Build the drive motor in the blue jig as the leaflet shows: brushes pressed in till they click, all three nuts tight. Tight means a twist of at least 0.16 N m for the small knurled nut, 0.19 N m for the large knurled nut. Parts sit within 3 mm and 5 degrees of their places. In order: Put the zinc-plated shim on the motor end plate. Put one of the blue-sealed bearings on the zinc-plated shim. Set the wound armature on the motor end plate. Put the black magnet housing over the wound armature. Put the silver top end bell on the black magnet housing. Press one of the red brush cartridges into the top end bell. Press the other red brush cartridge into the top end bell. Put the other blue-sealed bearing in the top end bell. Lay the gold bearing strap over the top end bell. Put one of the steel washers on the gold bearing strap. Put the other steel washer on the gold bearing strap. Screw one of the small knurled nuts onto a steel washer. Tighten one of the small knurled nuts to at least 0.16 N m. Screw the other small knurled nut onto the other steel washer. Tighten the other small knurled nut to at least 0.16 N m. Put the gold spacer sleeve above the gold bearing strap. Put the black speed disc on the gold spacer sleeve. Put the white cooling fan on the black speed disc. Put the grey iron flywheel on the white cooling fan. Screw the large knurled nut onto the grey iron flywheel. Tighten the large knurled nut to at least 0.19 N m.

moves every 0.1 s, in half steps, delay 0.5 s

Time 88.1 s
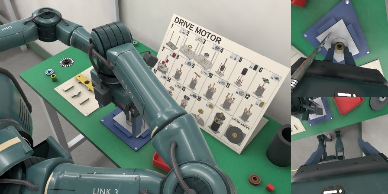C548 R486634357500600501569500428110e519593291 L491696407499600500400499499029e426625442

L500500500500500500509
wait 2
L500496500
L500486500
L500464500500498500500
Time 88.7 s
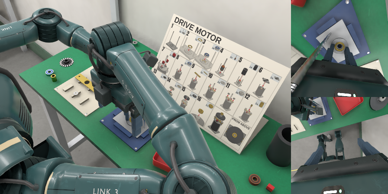C548 R486634357500600501569500428110e519593291 L491696407499600500400499499039e426625442

L500440500498494498500
L500420498494490499500
L498406498492486499500
L492402503490484499500
L481408510490482499500
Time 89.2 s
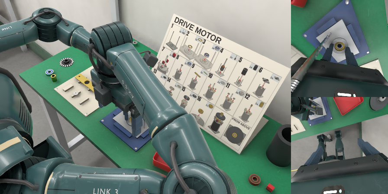C548 R486634357500600501569500428110e519593291 L491694407499600500400499499038e426624442

L466422522490480499508
L453434531488480497500
L440452542488480497500
L427468552488480497500
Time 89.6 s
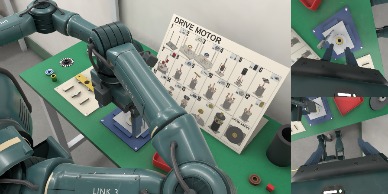C548 R486634357500600501570500428110e519593291 L491677406501600496400501491038e423615445

L417480559488480497500
L412486563488480497500
L410492565488478497500e378510545
L408496568487478495500e375508533
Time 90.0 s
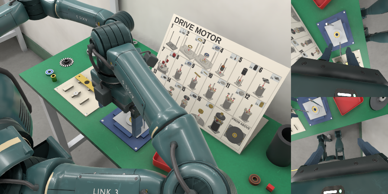C548 R486634357500600501569500428110e519593291 L483661412504599488403501477046e411610454

L410504565487478495500
L414514563487478495500
L418526561487476493500
L422536560487476491500
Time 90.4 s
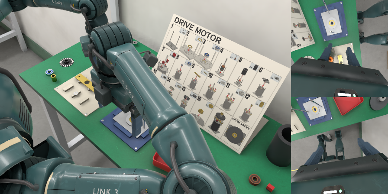C548 R486634357500600501569500428110e519593291 L466657424509598480407501462046e388611465

L424546560489474491500
L425552558489474491500
L427558558489474489500
L428560560489474487500
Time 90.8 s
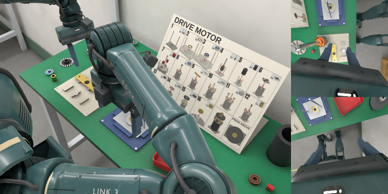C548 R486634357500600501570500428110e519593291 L447658438517595474415501447046e361616468

L428560560489474489500
L428560560489474489500
L430560559489474489500
L431558557489474489500
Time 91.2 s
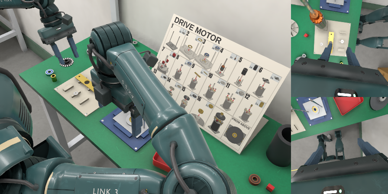C548 R486634357500600501569500428110e519593291 L431668450529591471427502432046e336621462

L448550543493480493500
L472540523496490496500
L493524509
hold
